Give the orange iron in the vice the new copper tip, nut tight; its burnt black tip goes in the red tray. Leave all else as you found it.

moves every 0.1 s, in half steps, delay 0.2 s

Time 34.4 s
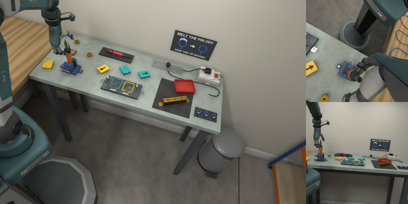C552 R418673461538580546449560438067t515506624i524588625m506588625e403582374

R500500500500618500500
R502500501500618500500
R502502501500618500500
R502502501500618500500
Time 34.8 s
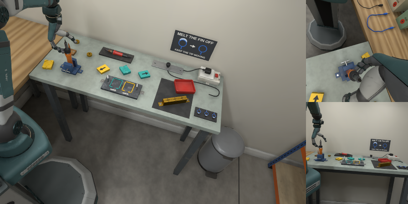C552 R419673460560580502420560497067t515506624i524588625m506588625e403585379

R500500500500618500500
R502498501501618498500
R502500501501616498500
R502500501500618500500
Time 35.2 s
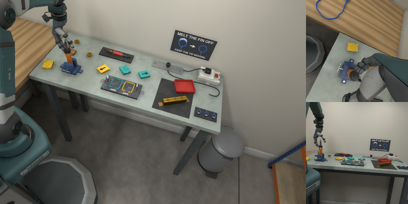C552 R418673458541580456445560558067t515506624i524588625m506588625e405587383

R500500500500618500500
R501500498500616500500
R501500498501616498500
R503500500501616498500
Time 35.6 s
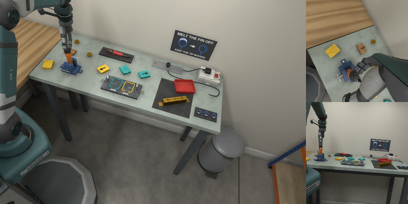C552 R417673457494580440507561579067t515506624i524588625m506588625e407587382

R503500500500618500500
R501500498500618500500
R500500497500618500500
R500500497500618500500
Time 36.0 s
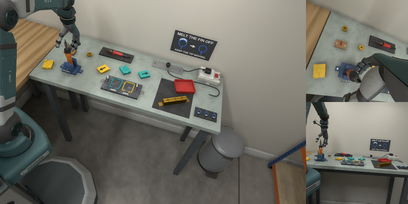C552 R415673458451580464564560547067t515506624i524588625m506588625e408584378

R501500498500618500500
R501500498500616500500
R498500499500616500500
R498500499500618500500
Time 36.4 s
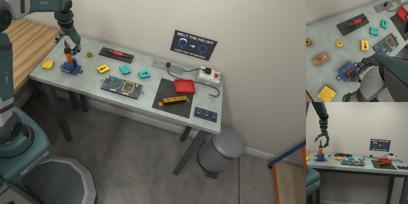C552 R415673460441580513578560483067t515506624i524588625m506588625e407582373

R498500499500618500500
R498500499500618500500
R498500499500608500500t500505500i500495500m500490501
R500500500500588500500
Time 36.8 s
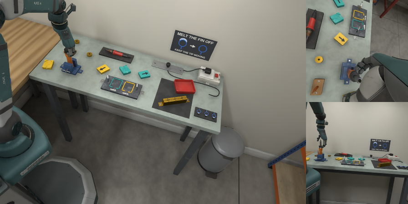C552 R416673461471580553539560430067t515506624i524588625m506588625e405580370

R500500500500560500500t500505500i500495500m500495500
R499500502500528500500t500505500i500495500m500501499
R499500504500508500500t500504500i500495500
Rt500504500i500499500m500501500
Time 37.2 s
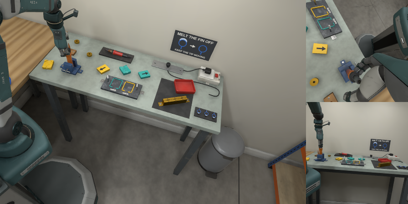C552 R417673461497580560504560420057t515511624i524582625m507584625e404580371

Rt500503500i499497500m500497500
Rt500504500i499496500m500495500
R500500500500490500500t500504500i499495500
R502500501500466500500m500495500
R502500504500436500500
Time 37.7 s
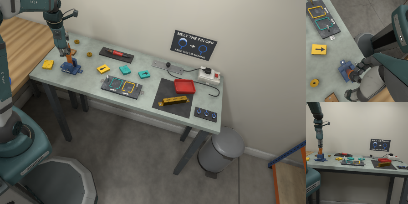C552 R417673461497580560504560420052t515516624i524582625m507584625e404581371

R502500504502408501500
R504500505502390501500
R504500505502382501500
R501500506502380501500
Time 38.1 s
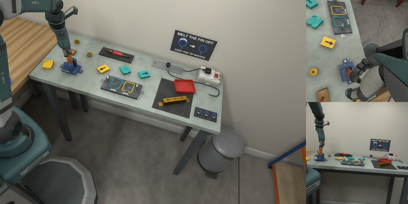C552 R416673460468580551542560431048t515518624i524581625m506583626e405581371

R499498504503382500500
R499498504503380500500
R498500503502380501500m500497499
R498500503500380500500
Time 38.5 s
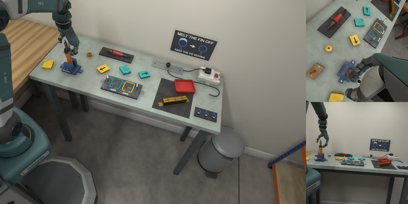C552 R415673459441580511578560485048t515518624i524581625m506583626e407582374

R498500503500380500500
R496498502502380501500
R496500499500380500500t500503500i500494500m500495500
R496500499500380500500
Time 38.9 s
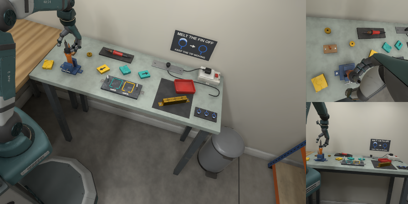C552 R416673458453580462562560550048t515519624i523581625m506582625e408585379

R495500496500382500500
R495500496500380500500t500495500i500497500m501497500
R496500495500380500500i500497500m501497500
R496500495498380499500m501496500
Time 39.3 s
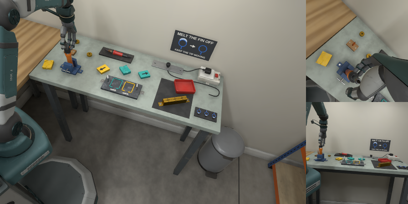C552 R417673458497580440504560580044t516521624i524580626m505580625e407587382

R498500493497382500500i500496499m501496500
R500500493497380500500i500495499
R500502493497380500500m501495499
R502500491498380499500i499494500
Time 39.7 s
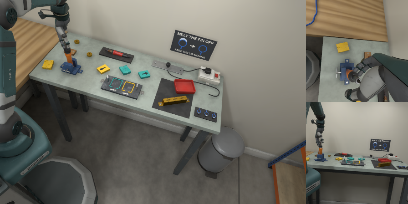C552 R418673459543580459443560556049t515516624i524580625m506580626e405587382

R503500492497380500500m502495499
R506500492497380500500m502494499
R508500493497380500500i499493499
R509500494500380500500i499492499
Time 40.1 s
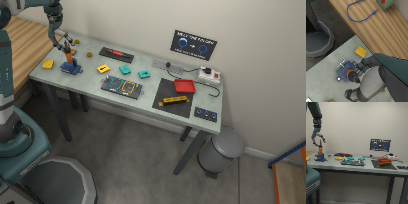C552 R418673460560580505420560494049t515516624i524580625m506580626e403584378

R510502497500382500500m501493499
R510502500500390500500t500490500i499503500m502503499
R510500503500408500500i499505500m502505499
R509500504500434500500i499507500m502506500
